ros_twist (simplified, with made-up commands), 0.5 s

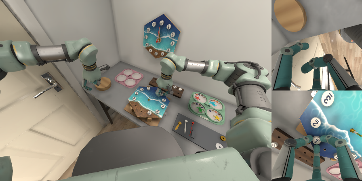R 464 -244 74, 0 -4 -100, 50 87 -3, 23, tips 0 -21 147, 16 10 147, -16 9 146. L 520 176 151, 10 17 -98, -49 -85 -19, 46, tips 0 -28 102, 28 -16 147, -28 -16 147. Base. Camera 104 -12 559, 64 -10 -76, -15 -99 0

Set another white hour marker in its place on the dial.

right_twist: {linear: {x: 0.087, y: -0.096, z: 0.028}, angular: {x: 0.03, y: 0.04, z: 0.95}}
right_gripper: {position: 0.032}
right_thumb: {thumb_x: 0.000, thumb_y: -0.003, thumb_z: 0.000}
right_index: {index_x: 0.005, index_y: 0.003, index_z: 0.000}
right_middle: {middle_x: -0.005, middle_y: 0.003, middle_z: 0.000}
left_twist: {linear: {x: 0.000, y: 0.000, z: 0.000}, angular: {x: 0.00, y: 0.00, z: 0.00}}
left_gripper: {position: 0.046}
left_thumb: {thumb_x: 0.000, thumb_y: 0.000, thumb_z: 0.000}
left_index: {index_x: 0.000, index_y: 0.000, index_z: 0.000}
left_middle: {middle_x: 0.000, middle_y: 0.000, middle_z: 0.000}
cmd_vel: {linear: {x: 0.000, y: 0.000}, angular: {z: 0.000}}
